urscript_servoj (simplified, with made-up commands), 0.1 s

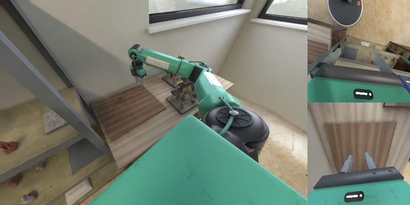R joints 69 53 -61 93 -103 102 122, 623 -366 1027, 0 0 -100, -100 -6 0, 40. L joints 128 70 -91 140 125 -102 73, 316 279 1222, 0 0 -100, 0 100 0, 110. Torso joints 688. Base. Head -41 48. Camera 114 -52 1477, 50 -44 -75, -66 -75 0
right: servoj([1.1963, 0.9237, -1.0623, 1.6161, -1.7928, 1.7761, 2.1269])
right: rq_move(163)
left: servoj([2.2383, 1.2205, -1.5941, 2.4363, 2.1884, -1.7773, 1.2802])
left: rq_move(0)
set_torso([0.688])
set_base([0.000, 0.000, 0.0000])
set_head([-0.7183, 0.8397])

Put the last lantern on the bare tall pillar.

right: servoj([1.2002, 0.8080, -1.0935, 1.5322, -1.8390, 1.7550, 2.1281])
left: servoj([2.2382, 1.2213, -1.5941, 2.4363, 2.1886, -1.7772, 1.2797])
